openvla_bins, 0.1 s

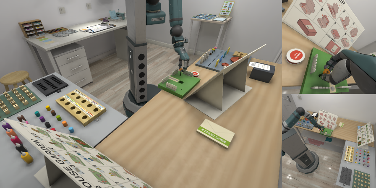R 269 -165 979, -3 80 60, 33 58 -75, 16, tips 15 29 125, 24 59 125, 6 61 126. Base. Camera 1357, -2 -79 -62

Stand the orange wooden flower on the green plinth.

128 129 129 128 128 128 1 128 128 128 128 128 128 128 128 128 128 128 128
